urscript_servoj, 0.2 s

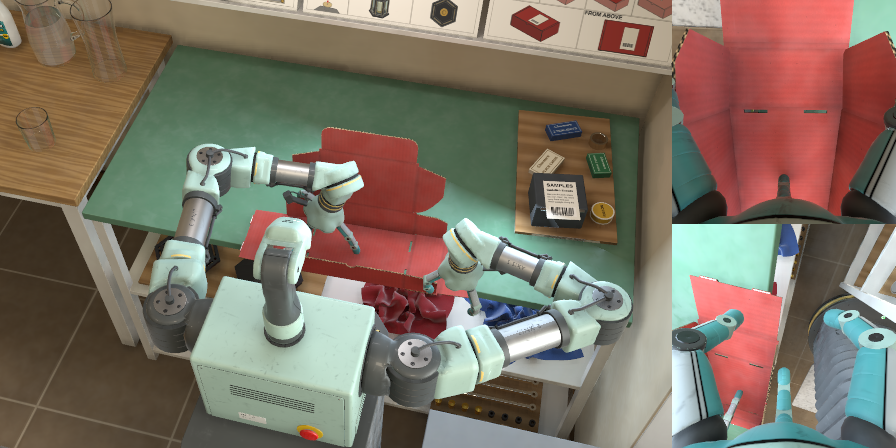R joints 87 62 -90 136 -137 103 60, 396 -264 61, 20 1 -98, -93 31 -19, 100, tips 0 -58 146, 50 29 147, -50 29 146. L joints 88 15 -98 95 -139 125 68, 477 93 33, -1 33 -95, 85 51 17, 142, tips 0 109 127, 95 -55 129, -95 -55 129. Torso joints 268. Base. Camera -618 -270 1553, 59 16 -79, 25 -97 -1
servoj([1.5158, 1.0761, -1.5782, 2.3666, -2.3830, 1.7933, 1.0547]) # right
rq_move(76) # right
set_thumb([0.000, -0.058, 0.146]) # right
set_index([0.050, 0.029, 0.147]) # right
set_middle([-0.050, 0.029, 0.146]) # right
servoj([1.5413, 0.2628, -1.7079, 1.6589, -2.4323, 2.1893, 1.1931]) # left
rq_move(0) # left
set_thumb([0.000, 0.109, 0.127]) # left
set_index([0.095, -0.055, 0.129]) # left
set_middle([-0.095, -0.055, 0.129]) # left
set_torso([0.268])
set_base([0.000, 0.000, 0.0000])

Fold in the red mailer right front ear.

servoj([1.4482, 1.0336, -1.5777, 2.2439, -2.3902, 1.7107, 1.0332]) # right
rq_move(75) # right
set_index([0.050, 0.029, 0.146]) # right
set_middle([-0.051, 0.029, 0.147]) # right
servoj([1.5437, 0.2454, -1.7320, 1.6441, -2.4385, 2.2002, 1.1919]) # left
set_index([0.095, -0.056, 0.129]) # left
set_middle([-0.094, -0.054, 0.130]) # left
set_base([0.000, 0.000, -0.0001])
